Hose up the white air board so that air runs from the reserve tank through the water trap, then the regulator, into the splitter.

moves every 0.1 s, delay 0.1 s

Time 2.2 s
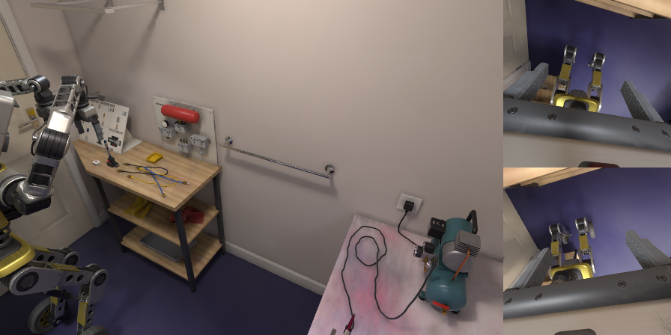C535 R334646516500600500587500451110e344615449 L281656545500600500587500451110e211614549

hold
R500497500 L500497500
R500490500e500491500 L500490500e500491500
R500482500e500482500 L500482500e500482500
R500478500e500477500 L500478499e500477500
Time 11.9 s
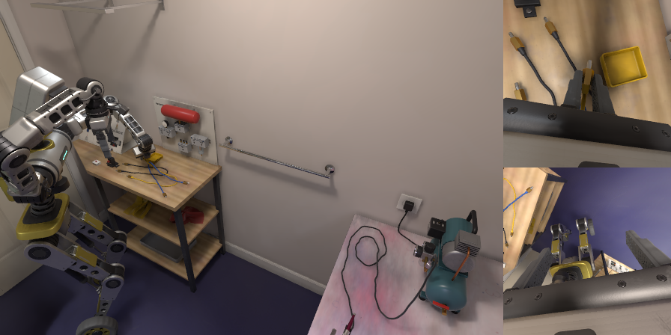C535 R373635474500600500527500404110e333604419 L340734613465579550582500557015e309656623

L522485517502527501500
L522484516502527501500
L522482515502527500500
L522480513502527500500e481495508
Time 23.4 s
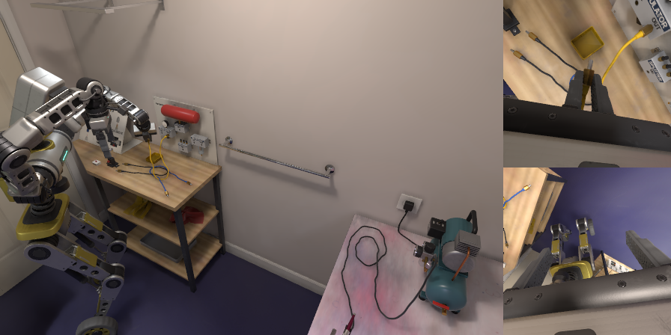C535 R373635474500600500527500404110e333604419 L358703608488587548597501523013e305643622

L549528514500530499500
L543538511499530499500
L536545509499529499500
L530549508500528499500
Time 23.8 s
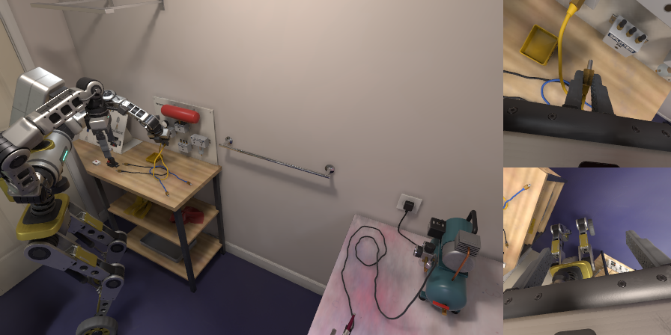C535 R373635474500600500527500404110e333604419 L378715614509587548598501480013e311648620

L525546510500523499500
L520539512499517499500
L515526515499510500500
L511513515
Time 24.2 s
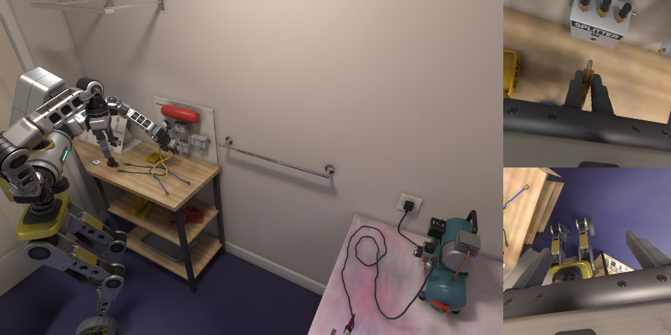C535 R373635474500600500527500404110e333604419 L388732619523587543588500452013e313656621

L506505509
L502502503
hold
hold
hold
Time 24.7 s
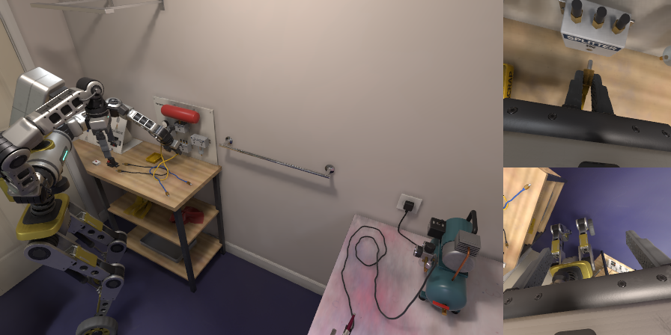C535 R373635474500600500527500404110e333604419 L390734622524587543587500451013e314658620

hold
L499500501
L499500503501500499500
L499499505
L499499506
L501499506
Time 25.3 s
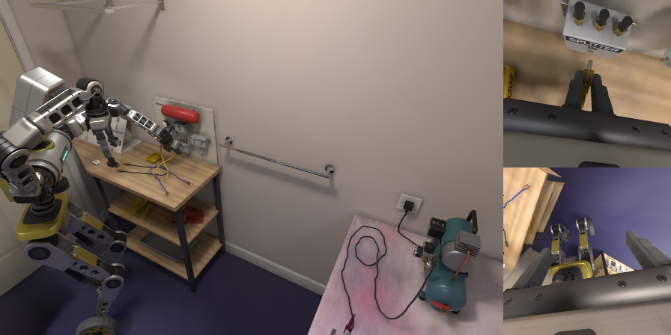C535 R373635474500600500527500404110e333604419 L390734624525587544587500451013e313658621

L502500505
L503500504
L502500503
L502500503
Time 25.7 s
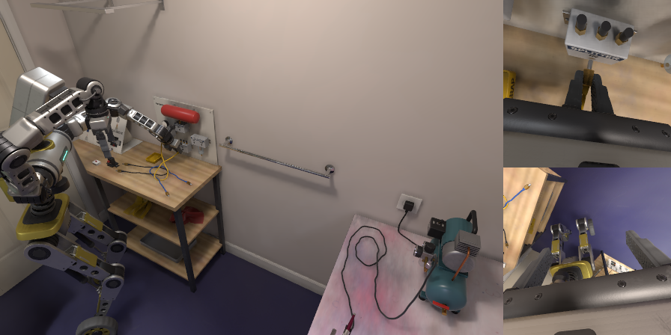C535 R373635474500600500527500404110e333604419 L391734626524587544587500451013e313659621

L502500504
L502500504
L502500504
hold
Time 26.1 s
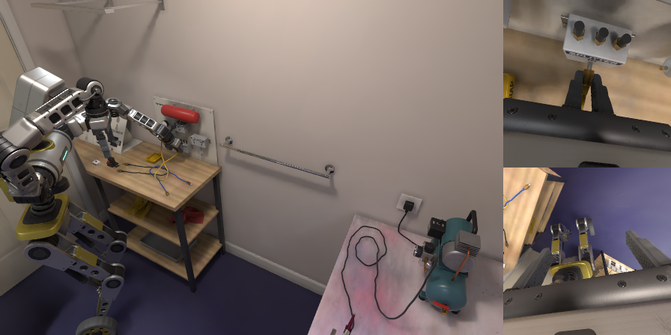C535 R373635473500600500527500404110e333604419 L391733627525587543587500451013e313659621

hold
hold
L502500504
L503500506501500499500
L504500508
